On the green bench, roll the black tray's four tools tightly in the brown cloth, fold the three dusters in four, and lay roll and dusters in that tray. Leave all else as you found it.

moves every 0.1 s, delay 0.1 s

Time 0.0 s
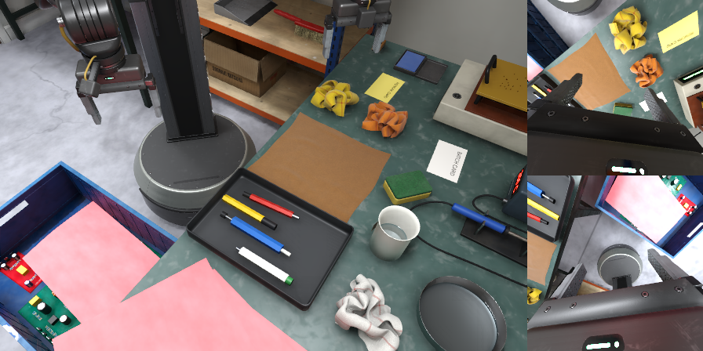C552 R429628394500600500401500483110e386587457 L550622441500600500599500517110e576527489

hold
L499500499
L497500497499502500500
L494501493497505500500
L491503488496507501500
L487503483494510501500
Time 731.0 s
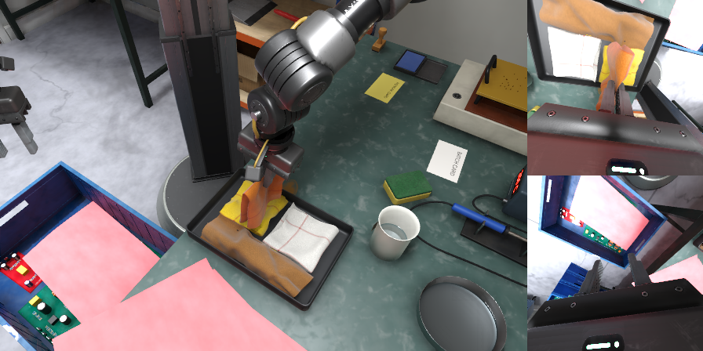C552 R380630373502599490599500515045e325529386 L499644364490599507419488557005e551546387

L503512499
L504511498
L504510498500500501500
L504510497
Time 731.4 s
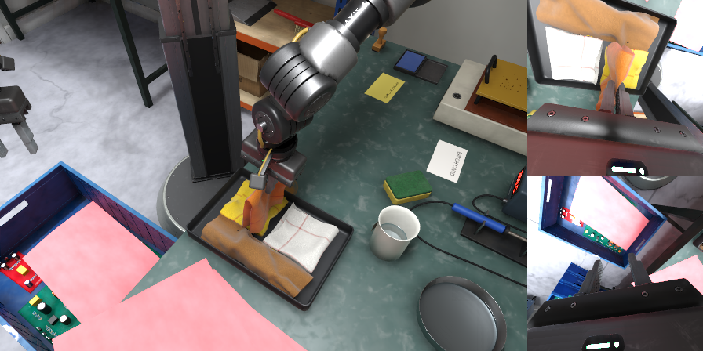C552 R380630373502599490599500515045e325529386 L500649363489599508419487557005e550549388

L506510496
L506509496
L508508496
L509508495
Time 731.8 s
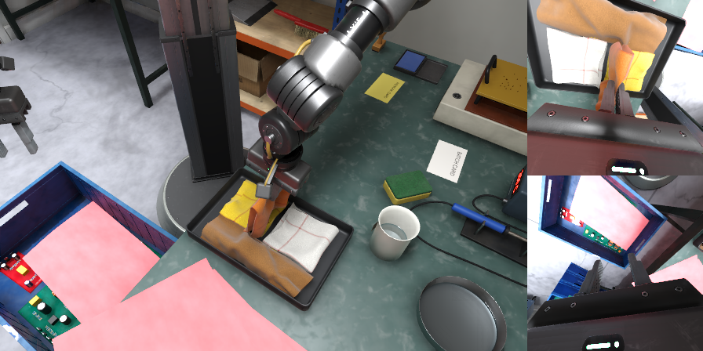C552 R380630373502599490599500515045e325529386 L503653361489599508419486557005e549551389

L509507493500501499500
L510507493
L510507493
L510508493
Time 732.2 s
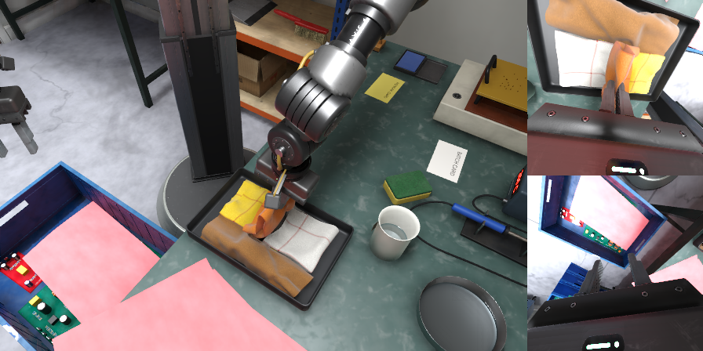C552 R380630373502599490599500515045e325529386 L507656359490599508419487558005e548551389

L510507493499500499500
L510507493
L510507494
L509507495499500499500
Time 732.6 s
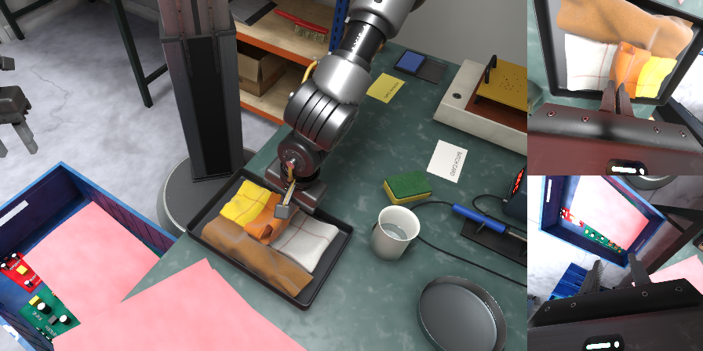C552 R380630373502599490599500515045e325529386 L511660355490599507419488558005e546553389

L508507494
L508507494499500499500
L508507494499500499500
L509507495499500498500
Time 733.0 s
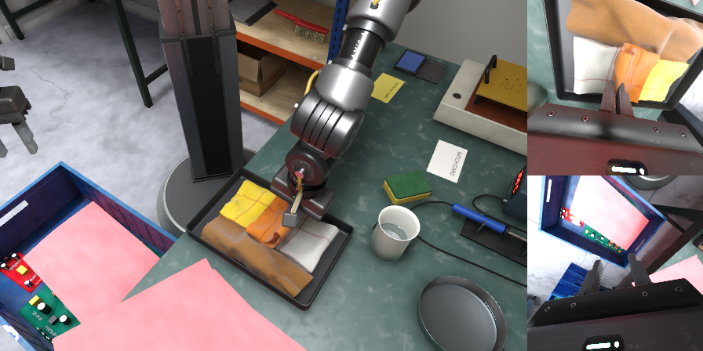C552 R380630373502599490599500515045e325529386 L514662353492599506419490557005e544554389

L508506495
L507506495499500499500
L507506495498500499500
L508506495
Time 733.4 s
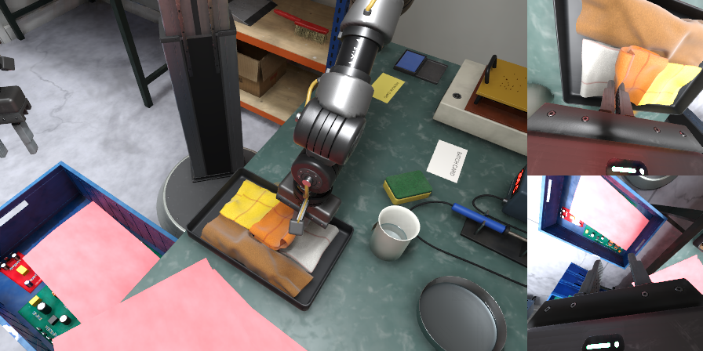C552 R380630373502599490599500515045e325529386 L518666350494600504419492558005e541556390

L508506495499500498500
L508507495
L507507495499500498500
L507506495
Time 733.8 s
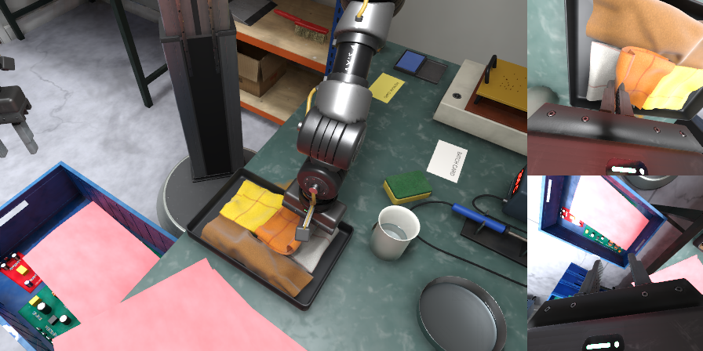C552 R380630373502599490599500515045e325529386 L521668348496600503418495557005e537558390

L506506496499500498500
L507506496
L507506496498501498500
L506505496
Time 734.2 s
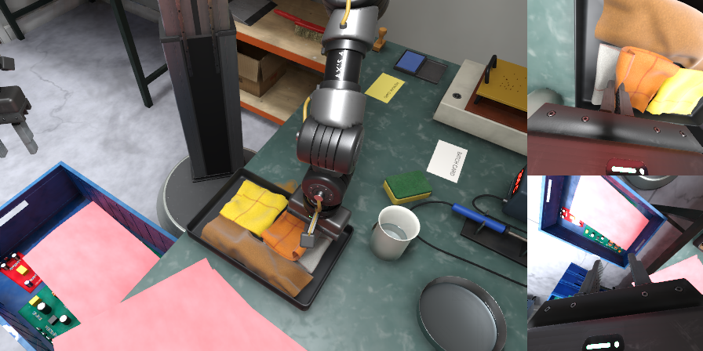C552 R380630373502599490599500515045e325529386 L524671346498600502418497558005e531560391

L504503497499500499500
hold
hold
L500500500
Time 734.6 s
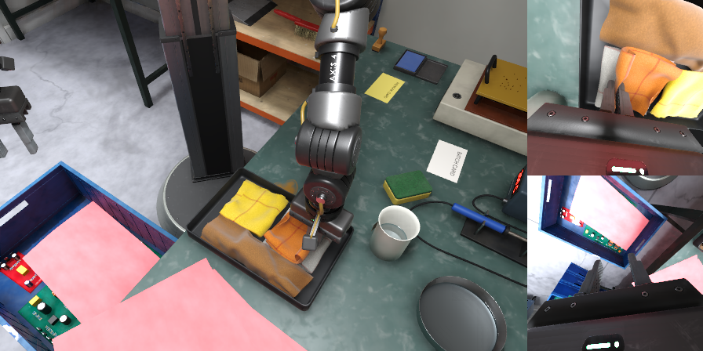C552 R380630373502599490599500515045e325529386 L525672346499600501418499558005e528561392

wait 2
L500501500
L500502500
L500503500499500499500
L501503499499500499510
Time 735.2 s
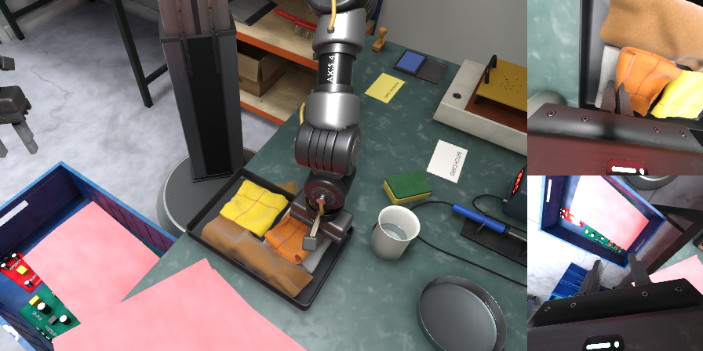C552 R380630373502599490599500515045e325529386 L525672345499600501418499558005e527562392

L502502499499500499503
L501500499499500499507
L503499499499500498500
L503500498499500498512
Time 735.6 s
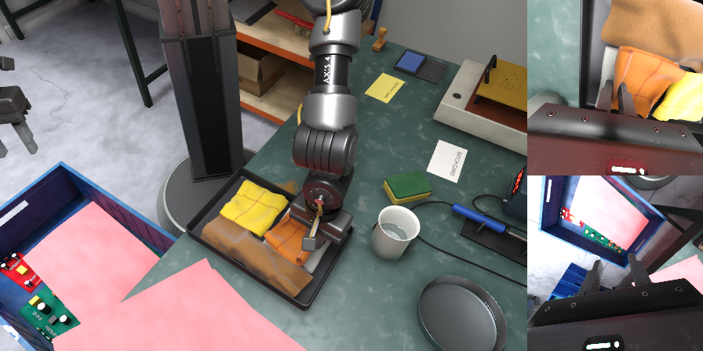C552 R380630373502599490599500515045e325529386 L525673345500600499418501558006e526563393

L502500498
L501500499499500499500
L502499499
hold
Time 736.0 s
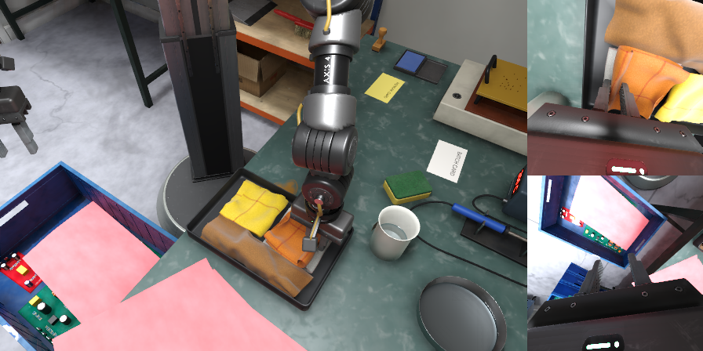C552 R380630373502599490599500515045e325529386 L526673344503600498418504557018e527562393

hold
hold
L502500499500500499500
L504500498499500498500
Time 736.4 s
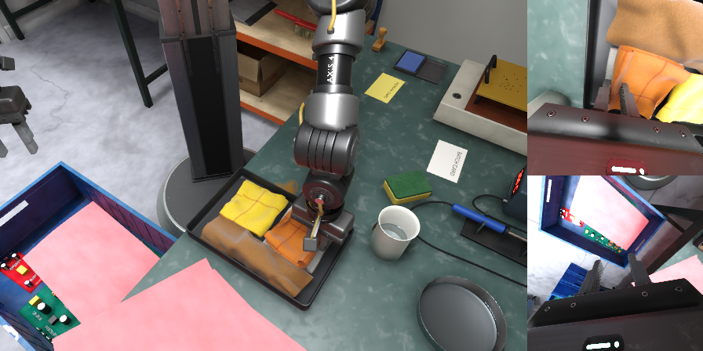C552 R380630373502599490599500515045e325529386 L527673344503600498418504557018e526563393

L504499497498500498500
L506498496498500497500
L505499497498500497500
L504499498
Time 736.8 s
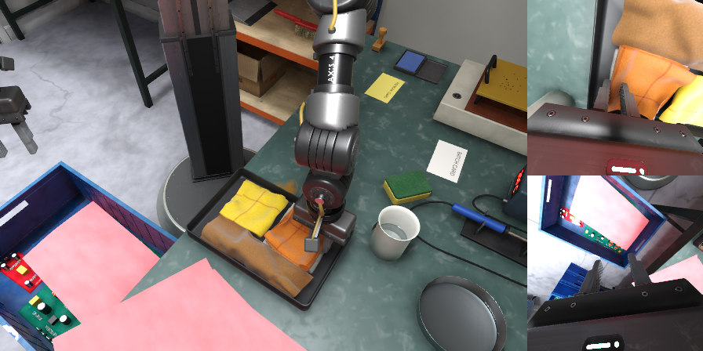C552 R380630373502599490599500515045e325529386 L529672343507600495419508557018e528562392

L504497498498500498500
L503497498498500497500
L503496498
L503494498
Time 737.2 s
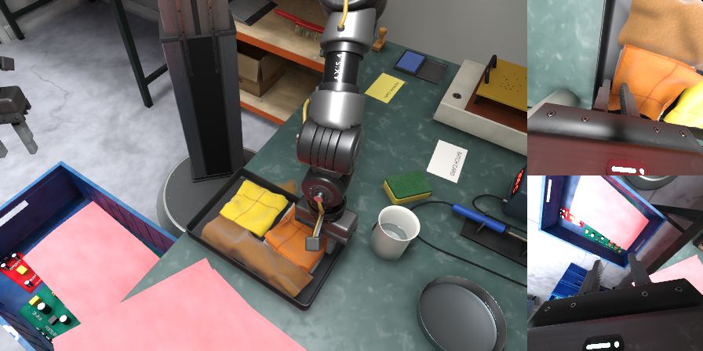C552 R380630373502599490599500515045e325529386 L530672342510599493419512557018e532560392

L503491499499500499500
L502490500
L501489501
L500487501500499500500
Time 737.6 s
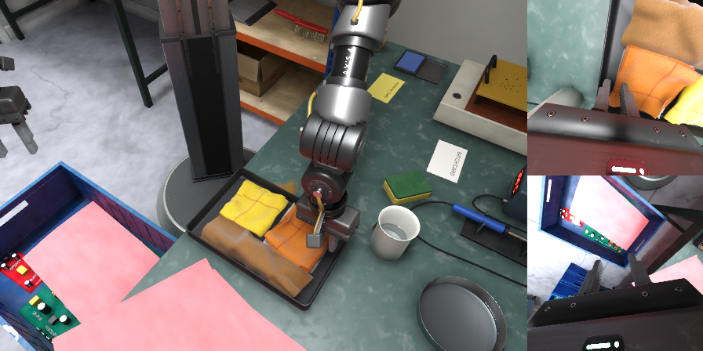C552 R380630373502599490599500515045e325529386 L531668341511599492419514557018e539557390

L499486502501498501500
L497484503
L497483505500499501500
L496484504500499501500
